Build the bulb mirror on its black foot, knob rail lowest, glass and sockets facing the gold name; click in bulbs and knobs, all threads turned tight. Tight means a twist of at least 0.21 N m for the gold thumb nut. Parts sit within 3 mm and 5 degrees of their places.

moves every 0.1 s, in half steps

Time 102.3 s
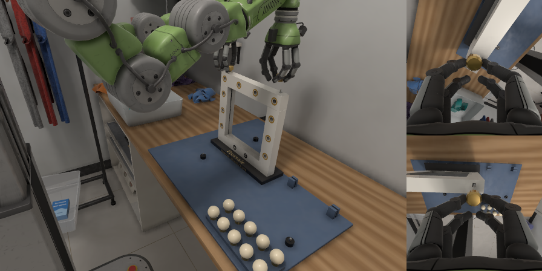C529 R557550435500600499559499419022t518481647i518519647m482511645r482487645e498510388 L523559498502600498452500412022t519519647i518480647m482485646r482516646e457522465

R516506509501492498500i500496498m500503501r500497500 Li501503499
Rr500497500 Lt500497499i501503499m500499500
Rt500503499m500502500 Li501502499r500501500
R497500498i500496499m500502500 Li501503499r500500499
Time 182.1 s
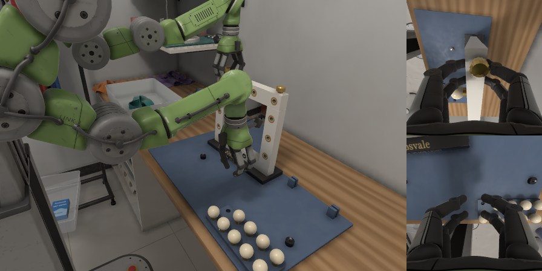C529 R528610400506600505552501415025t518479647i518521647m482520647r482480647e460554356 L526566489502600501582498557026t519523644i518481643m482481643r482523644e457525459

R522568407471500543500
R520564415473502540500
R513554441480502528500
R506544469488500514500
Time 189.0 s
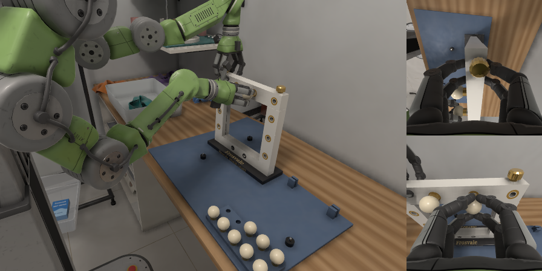C529 R538570449578530555557500418000t522496643i518510646m482504644r482493644e451566350 L526566489502600501582498557026t519523644i518480643m482481643r482523644e457525459

Rm500485492
Ri500479489m500484491r500518490
hold
Rt497508496i500478489m500483491r500519490
R506500506
R512500511
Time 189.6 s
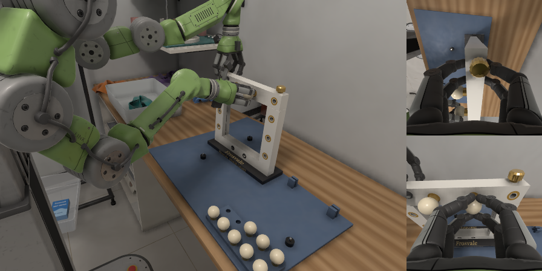C529 R538569449578530555557500418000t522496643i518510646m482504644r482493644e451566350 L526566489502600501582498557026t519523644i518481643m482481643r482523644e457525459

R515502513
R521502516
R526500519
R528502520t497508496i500477488m500483490r500520490
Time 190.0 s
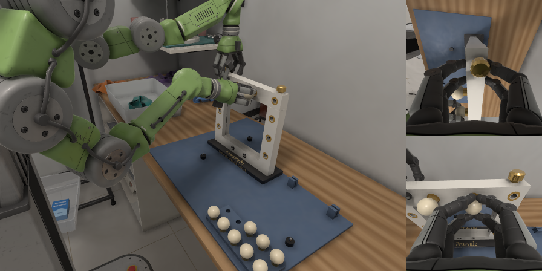C529 R539569450578530555557500418000t522496642i518510645m482504643r482493643e452566352 L526565489502600502582497557026t519524645i518481643m482482643r482524645e458525460

R528502520t497509495i500476487m500482489r500521489
R524502518t497511494i500474485m500480488r500524487 L493530496
R515502513t497514492i500469482m500475485r500528484
R508504507t496518489i500464476m500470480r500533479
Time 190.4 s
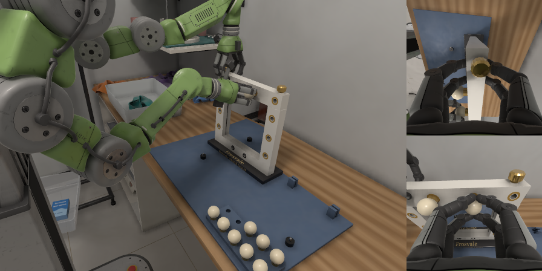C529 R539569450578530555557500418000t522496642i518510645m482504643r482493643e452566352 L526565489502600502582497557026t519524645i518482643m482482643r482524645e458525460

R503502504t496519488i500463475m500469478r500534477
R501502503t496518489m500470479
R501502503i500465477m500471480r500532479
Rt496516490i500466478m500472481r500531480
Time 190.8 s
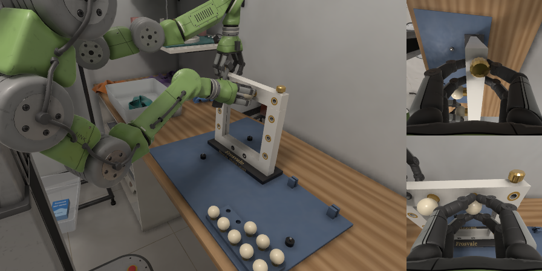C529 R539569450578530555557500418000t522496642i518510645m482504643r482493643e451566351 L526566489502600501582498557026t519524644i518481643m482481643r482524645e457525459

Ri500467479m500473482r500530481
Rt496515491i500468480m500474483r500530482
Rt498515491r500529482
Rt498509494i500476486m500482489r500521488
Rt498496501i500494497m500500499r500503498
Rt496484504i500509501m500515503r500488502
Rt496482504i500512501m500518503r500485503
Rt496481505i500513502m500520505r500483504
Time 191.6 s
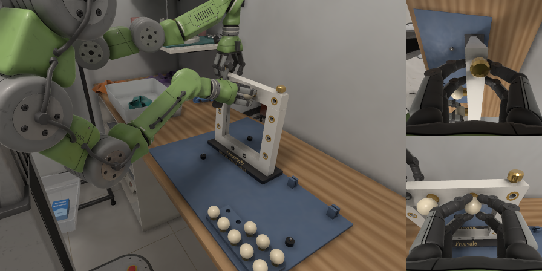C529 R539569449578530555557500418013t520487644i518516646m482514645r482489644e451566351 L526566489502600502582498557026t519524645i518481643m482481643r482524645e457525459

Rt498484504i500506501m500510502r500484504
Rt499495501m500502501r500492502
Rt500502500i500499500r500501500
Rt500505499
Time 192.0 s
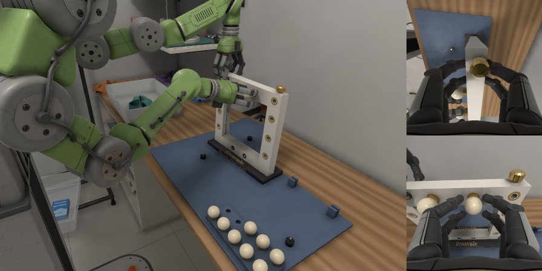C529 R539570450578530555557500418032t518475647i518522647m482523647r482475647e451566351 L526566489502600501582498557026t519523644i518481643m482481643r482524645e457525459

hold
Rr500502499
hold
R497500501r500501500
R483494490
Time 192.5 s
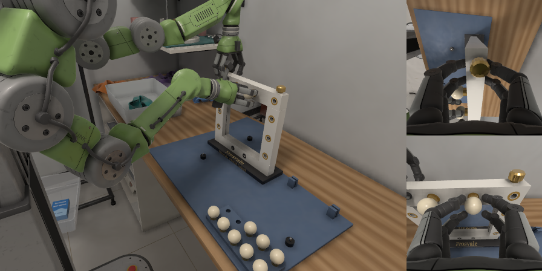C529 R539569450578530555557500418027t518478647i518522647m482522647r482478646e451566351 L526566489502600501582498557026t519523644i518481643m482481643r482524645e457525459

R469490478497502501500t500501500i500499500m500498499r500501500
R469500462488506505500t500505498i500494498m500493497r500506498
R478516449478510511500t500501500i500499500m500499500r500501500
R491536438464516519500e499506497 Le500510500
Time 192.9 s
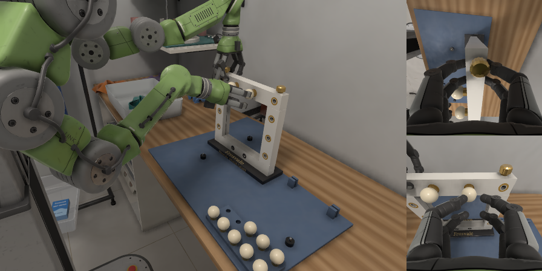C529 R532570441579537549554495416021t518481646i518518646m482518645r482482646e448564345 L526566489502600501582498557026t519523644i518481643m482481643r482524644e457525459

R502552430454520525500m500502501
R508560424451520530500
R510562421451520534500
R509564418452518540500
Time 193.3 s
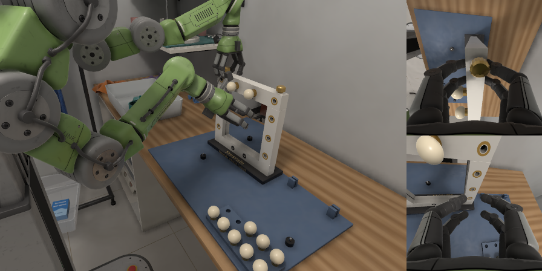C529 R533583424573565521545476414024t518479647i518520646m482520647r482480647e450563348 L526566489502600501582498557026t519523644i518481643m482481643r482524644e457525459

R510564416455516543500
R511566415462514547500
R512568413466512552500
R513568411471510555500
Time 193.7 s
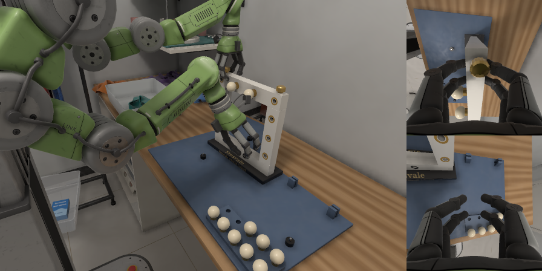C529 R535598404547588493547468418024t518479647i518520646m482520647r482480647e454558354 L526566489502600501582498557026t519523644i518481643m482481643r482524645e457525459

R514568409479510557500
R513570407487510559500
R513572407493510558500
R514570409500508557500
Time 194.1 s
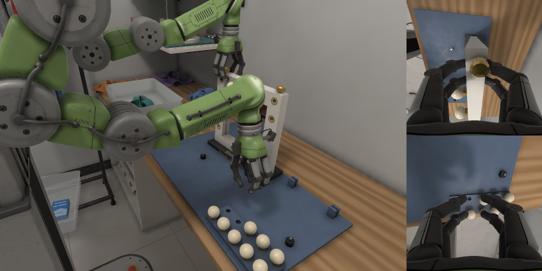C529 R536613384505598481553481417024t518479647i518520646m482520647r482480647e466555359 L526566489502600501582498557026t519523644i518481643m482481643r482524644e457525459

R512568413505508553500
R509558439505506535500
R504548468504504518500
R500528488
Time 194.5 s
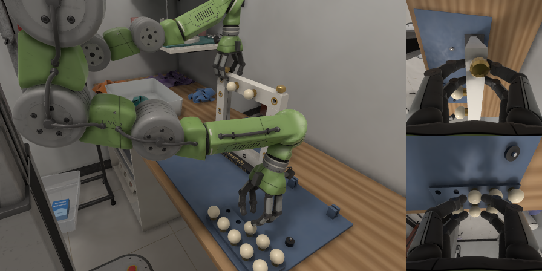C529 R537626370476596485552500414025t518479647i518520646m482520647r482480647e479554359 L526566489502600501582498557026t519523644i518481643m482481643r482524644e457525459

hold
hold
hold
hold
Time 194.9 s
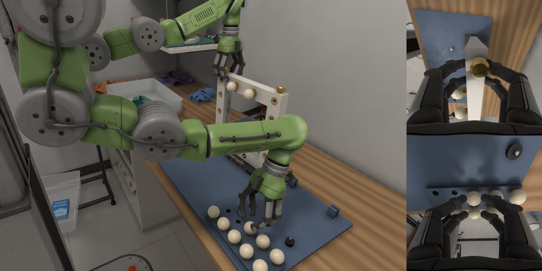C529 R537627370476596485552500414025t518479647i518520646m482520647r482480647e479555359 L526566489502600501582498557026t519523644i518481643m482481643r482524644e457525459

R496518500499500502500
R492534498499498502500
R495534497
R500526500
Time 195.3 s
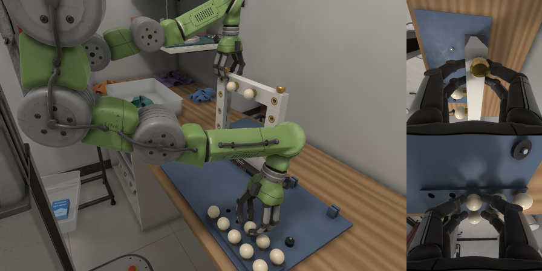C529 R536632369475596485552500415025t518479647i518520646m482520647r482480647e479557359 L526566489502600501582498557026t519523644i518481643m482481643r482524644e457525459

R501516503
hold
R499500502
Rt500503500i500497500m500497500r500503500
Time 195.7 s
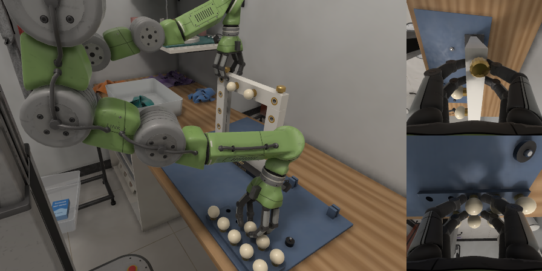C529 R536634369475596485552500415025t518479647i518520646m482520647r482480647e480558359 L526566489502600501582498557026t519523644i518481643m482481643r482524644e457525459

Rt500505500i500495500m500495500r500505500
Rt500505500r500505500
Rt500505500i500495500m500495500r500505500
Rt500505500i500495500m500495500r500505500
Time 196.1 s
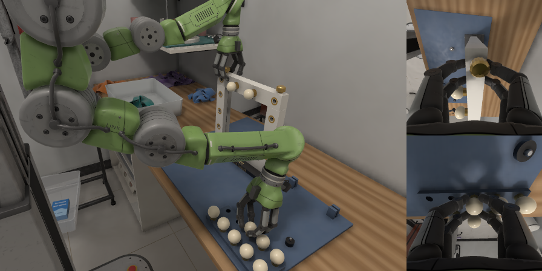C529 R536634369475596485552500415014t518485647i518515647m482516647r482485647e479558359 L526566489502600501582498557026t519523644i518481643m482481643r482524644e457525459

Rt500501500i500495500m500495500r500505500
Rt500516492i500478489m500478489r500522489
Rt500530482i500460472m500460472r500541472
Rt500535475i500454462m500454462r500547461
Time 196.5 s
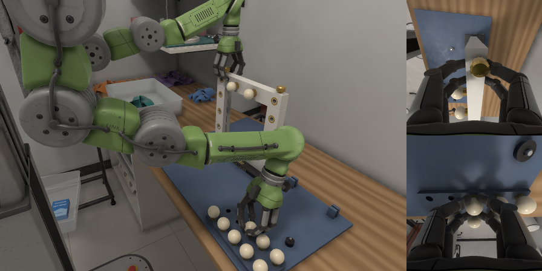C529 R536634369475596485552500415007t519488646i518511646m482511645r482488646e479558359 L526566489502600501582498557026t519523644i518481643m482481643r482524644e457525459

Rt500535475i500453461m500454462r500547460
Rt498534475i500453460m500459466r500545461
Rm500461466
hold
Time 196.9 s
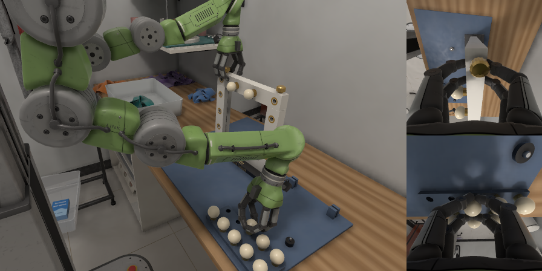C529 R537634369476596485552500415000t522493643i518508643m482502641r482493643e479558359 L526566489502600501582498557026t519523644i518481643m482481643r482524644e457525459

R497496501
R497476501
R496452503500500500500m500462467
R495442518503500495500
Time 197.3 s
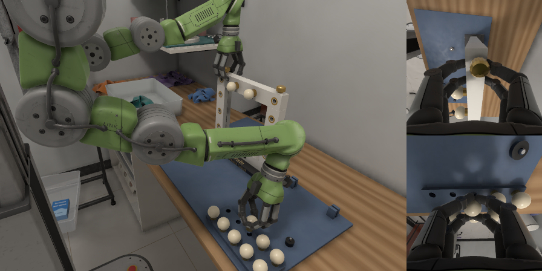C529 R536629369476596485552500415000t522493643i518508643m482502641r482493643e478556358 L526566489502600501582498557026t519523644i518481643m482481643r482524644e457525459

R487448539509500489500
R475468573515500477500
R465490604522498464500
R458500619527498460500
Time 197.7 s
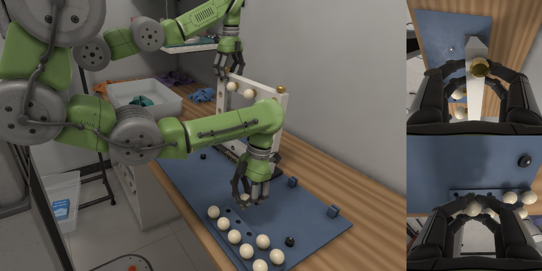C529 R532622384493600495553500415000t522493643i518508643m482502641r482493643e466557357 L526566489502600501582498557026t519523644i518481643m482481643r482524644e457525459

R459500622528498458500
R459502622530498459500
R459504622530498459500
R459504622530500459500
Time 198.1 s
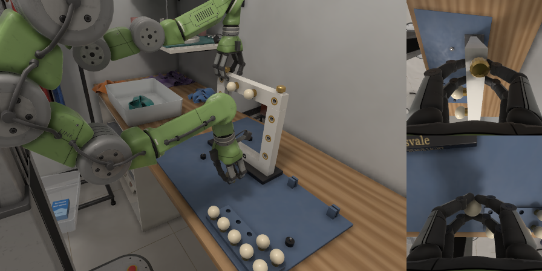C529 R524622410523596515554500416000t522493643i518508643m482502641r482493643e451564351 L526566489502600501582498557026t519523644i518481643m482481643r482524644e457525459

R459504622531498458500
R460504620531498458500
R462504621531498458500
R461506623531498458500
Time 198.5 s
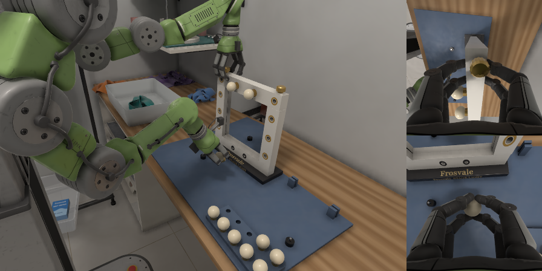C529 R516621436551579533555500416000t522493643i518508643m482502641r482493643e449570347 L526566489502600501582498557026t519523644i518481643m482481643r482524644e457525459

R460506624530496459500
R460506624528496458500
R460506624528496458500
R461506623528496458500
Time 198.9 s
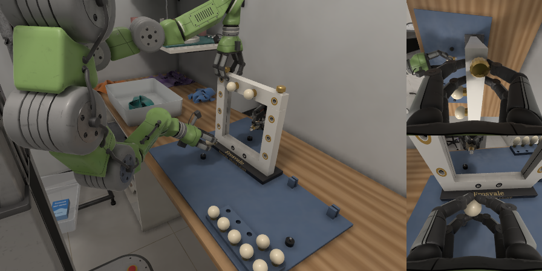C529 R508622462571552548556500417000t522493643i518508643m482502641r482493643e452575358 L526566489502600501582498557026t519523644i518481643m482481643r482524644e457525459

R465506616526496462500
R488504590519496474500
R512500557510496487500
R517502528
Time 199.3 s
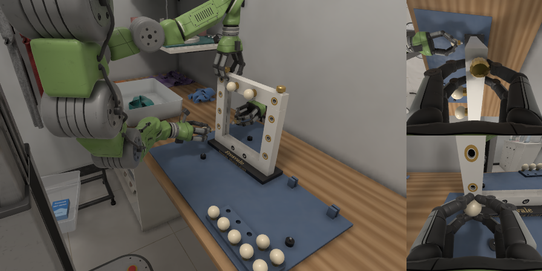C529 R506621481579529554557500418000t522493643i518508643m482502641r482493643e453576375 L526566489502600501582498557026t519523644i518481643m482481643r482524644e457525459

R507502508
R502500501502500501500
hold
hold
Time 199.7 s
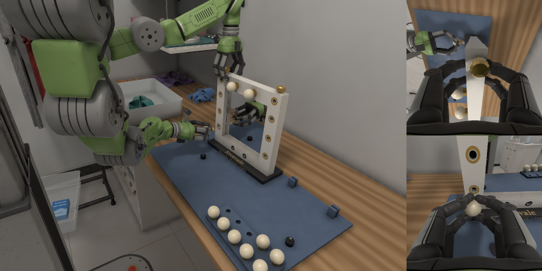C529 R507622482578529555557500418000t522493643i518508643m482502641r482493643e453575377 L526566489502600501582498557026t519523644i518481643m482481643r482524644e457525459

R512502507505496491500
R524504511511494485500
R525506512511494485500
R521504512509496489500
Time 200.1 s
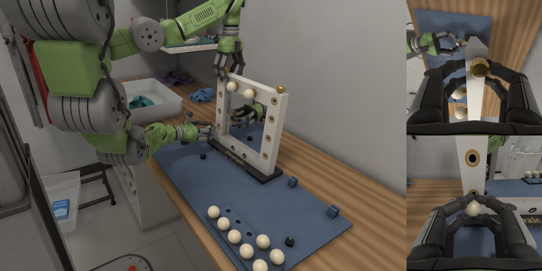C529 R510622484579519559560500420000t522493643i518508643m482502641r482493643e454576379 L526566489502600501582498557026t519523644i518481643m482481643r482524644e457525459

R519504511504498493500
R516502512
hold
hold
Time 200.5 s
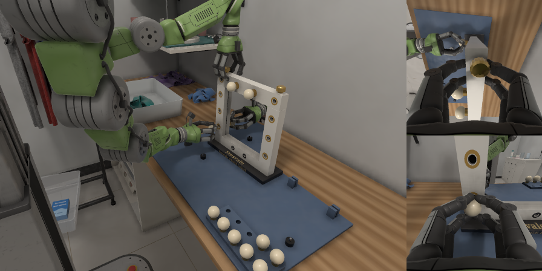C529 R513622485579516560561500421000t522494643i518508643m482502641r482493643e455575381 L526566489502600501582498557026t519524644i518481643m482481643r482524644e457525459

R508500507
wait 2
R504500505
hold
R503500504
R501498503
hold
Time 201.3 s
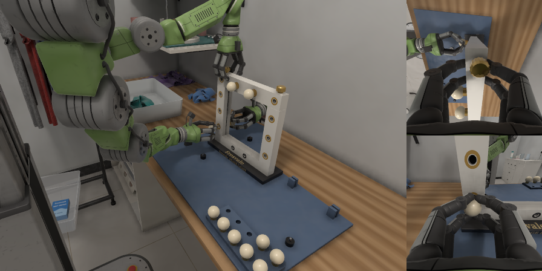C529 R513622486579516560561500420000t522493643i518508643m482502641r482493643e455576381 L526566489502600501582498557026t519523644i518481643m482481643r482524644e457525459

R502498501
R499502497
R501502498
R503502502
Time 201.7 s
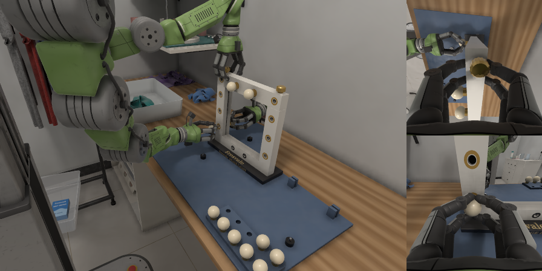C529 R513622485579516560561500420000t522494643i518508643m482502641r482493643e455576381 L526566489502600501582498557026t519523644i518481643m482481643r482524644e457525459

R504502505
R505502503
R507502504
R509502505500500500500
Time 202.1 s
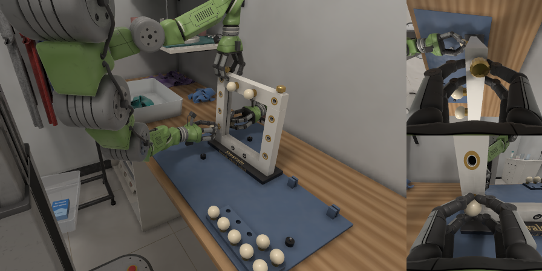C529 R514622486579515560561500421000t522494643i518508643m482502641r482493643e455575382 L526566489502600501582498557026t519523644i518481643m482481643r482524644e457525459

R505502503501500498500
R505502503
R508500507501500498500
R509500508504500497500
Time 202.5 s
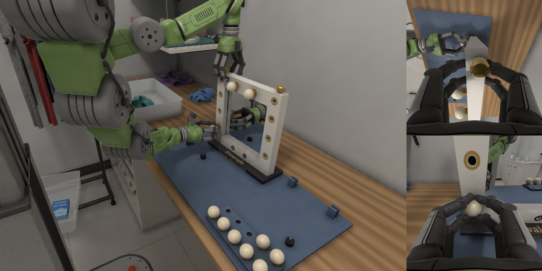C529 R514622487579514560561500421000t522494643i518508643m482502641r482493643e456575383 L526566489502600501582498557026t519524644i518481643m482481643r482524644e457525459

R511500509
R512498507504500497500
R512496507502500497500
R511496509502502497500
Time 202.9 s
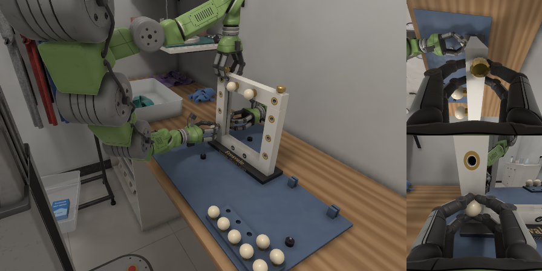C529 R515622487579511561561499421000t522494643i518508643m482502641r482493643e456575384 L526566489502600501582498557026t519524644i518481643m482481643r482524644e457525459

R509496508504502497500
R509496508504500497500
hold
R508494507
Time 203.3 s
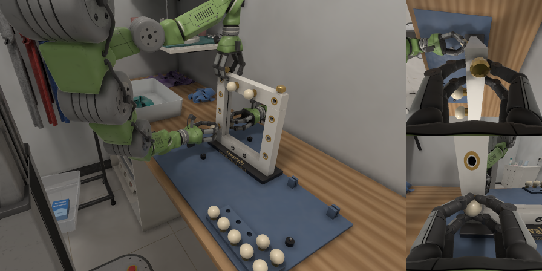C529 R514622487579509561561500421000t522494643i518508643m482502641r482493643e456575385 L526566489502600501582498557026t519524644i518481643m482481643r482524644e457525459

R506494506
hold
hold
hold
R506496506
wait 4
R508496507
R502500501500500500500 L502502501500500500500
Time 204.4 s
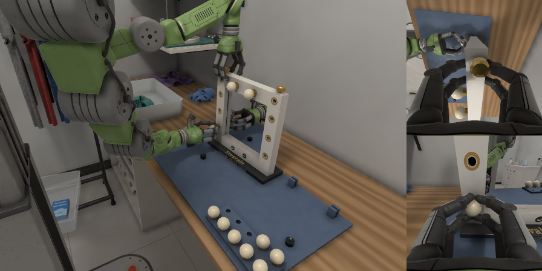C529 R514622487579509560561500421000t522494643i518508643m482502641r482493643e456575385 L526565489502600501582498557026t519523644i518481643m482481643r482524645e457525459

hold
hold
Li500548466m500547467r500449465
R502500501
hold
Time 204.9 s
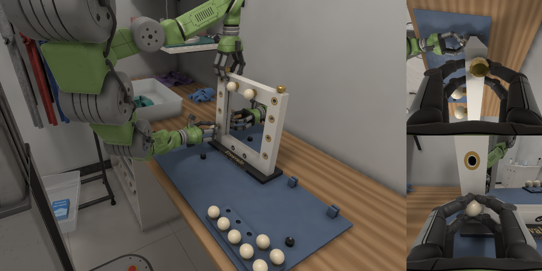C529 R514622487579509560561500420000t522494643i518508643m482502641r482493643e456575385 L526565489502600501582498557026t519523644i518480644m482481643r482523645e457525459

R500500500 L500506500
R498500499 L500512500
R497500498 L498520499
L498526499
R500500500 L500530500
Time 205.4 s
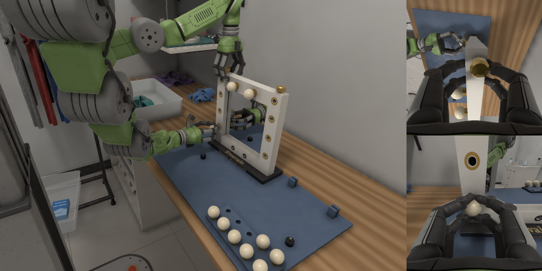C529 R514622486579509560561500420000t522494643i518508643m482502641r482493643e456575385 L526566489503600502582497557026t519523644i518480643m482481643r482523644e457526459

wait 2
L500530500
hold
Li500548467m500547468
hold
R504502500
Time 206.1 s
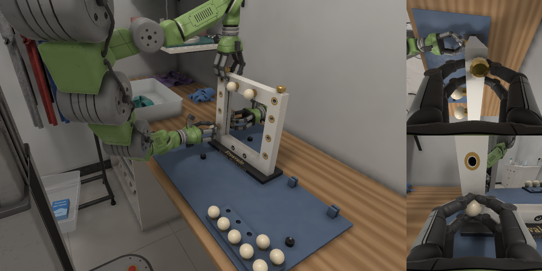C529 R514622486579509560561500420000t522494643i518508643m482502641r482493643e456575385 L526566489503600502582496557026t519523644i518480643m482481643r482523644e457526459

hold
hold
R509502505
R516500509
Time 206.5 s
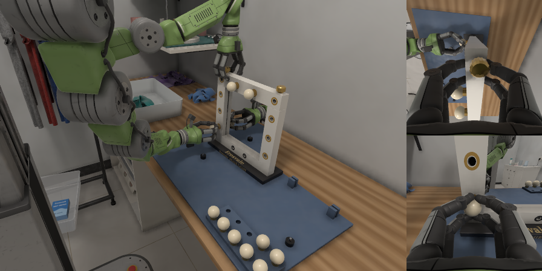C529 R514622487579509560561500421000t522494643i518508643m482502641r482493643e456575385 L526566489503600502582496557026t519523644i518480643m482481643r482523644e457526459

R516500512
R520500514
R520498514
hold
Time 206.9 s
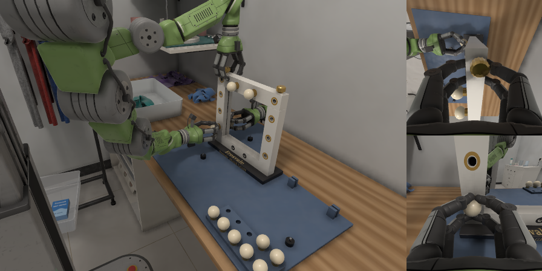C529 R515622487579509561561499421000t522494643i518508643m482502640r482493643e457574386 L526566489503600502582496557026t519523644i518481643m482481643r482523644e457526459

R510500506
R502500501
R500500500
hold
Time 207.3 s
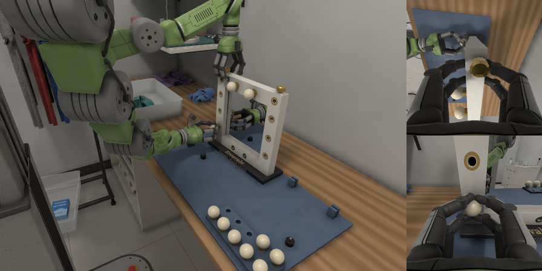C529 R515622487579509560561500420000t522494643i518508643m482502640r482493643e456574386 L526566489503600502582496557026t519523644i518480643m482481643r482523644e457526459

hold
Rt497528480i500459467m500466472r500540467
Rt496513492i500476486m500484490r500523486
Rt496493502i500503501m500509504r500496501
Rt496482505i500513503m500520506r500486503
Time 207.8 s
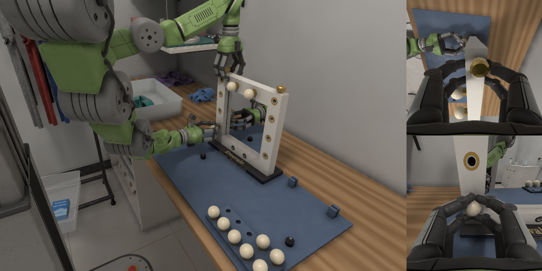C529 R515622487579509560560500420000t523494642i518509644m482502641r482491644e456574386 L526566489503600502582496557026t519523644i518480643m482481643r482523644e457526459

Rt495481504i500515503m500523506r500485503
Rt495481504i500514503m500518504r500485503
Rt495485503i500505501m500506501r500485503
Rt498494501i500500501m500499500r500491502
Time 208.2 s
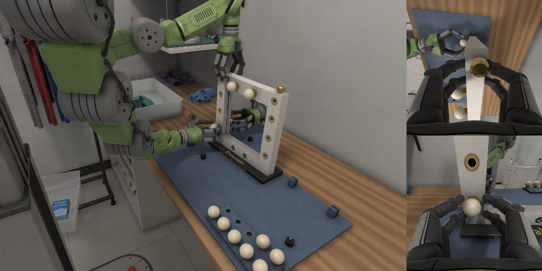C529 R515622487579508560561500421034t518473647i518523647m482524647r482476647e456574386 L526566489503600502582496557026t519523644i518480643m482481643r482523644e457526459

Rt500503500i500498500r500501501
Rt501506500r500504500
Rt501506499r500505499
hold
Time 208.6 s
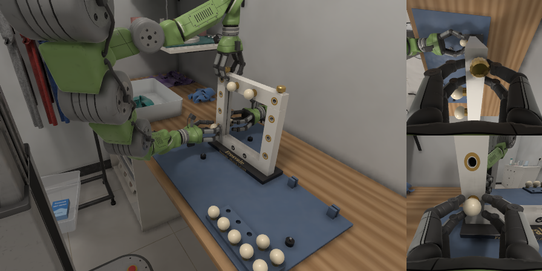C529 R515622487579509560561500421028t518477647i518522647m482522647r482477647e456574386 L526566489503600502582496557026t519523644i518480643m482481643r482523644e457526459

hold
R483500486
R467498465498500503500i500499500m500499500
R476498441489502515500t500505499i500492498m500492498r500508498
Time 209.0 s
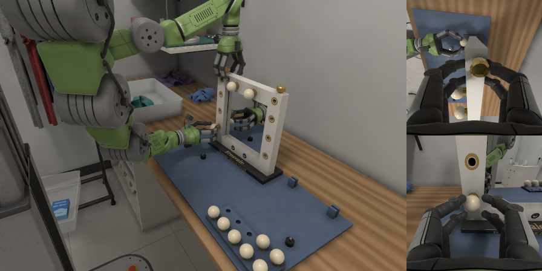C529 R511622483579510560561500420027t518478646i518521647m482522647r482478647e454576380 L526566489503600502582496557026t519523644i518480643m482481643r482523644e457526459

R499496424480502528500t500501500i500499500m500499500r500501500
R520496408472502542500
R531496400468504549500
R535498398464504551500
